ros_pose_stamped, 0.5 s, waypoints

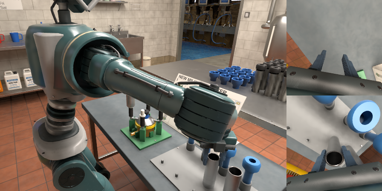R 368 -411 112, -1 0 -100, 77 -64 0, 43. L 370 330 134, 0 0 -100, 79 -62 0, 46. Base. Camera -132 -722 601, 50 76 -40, 84 -55 1
right_pose: {position: {x: 0.3681, y: -0.4107, z: 0.1119}, orientation: {x: -0.905, y: -0.425, z: 0.003, w: 0.001}}
right_gripper: {position: 0.0426}
left_pose: {position: {x: 0.3695, y: 0.3295, z: 0.1340}, orientation: {x: 0.900, y: 0.436, z: -0.002, w: 0.001}}
left_gripper: {position: 0.0464}
base: {forward: 0.0000, left: 0.0000, turn_left: 0.000}

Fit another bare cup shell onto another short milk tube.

right_pose: {position: {x: 0.3756, y: -0.3524, z: 0.1820}, orientation: {x: -0.905, y: -0.425, z: 0.003, w: 0.001}}
right_gripper: {position: 0.0327}
left_pose: {position: {x: 0.3694, y: 0.3296, z: 0.1341}, orientation: {x: 0.900, y: 0.436, z: -0.002, w: 0.001}}
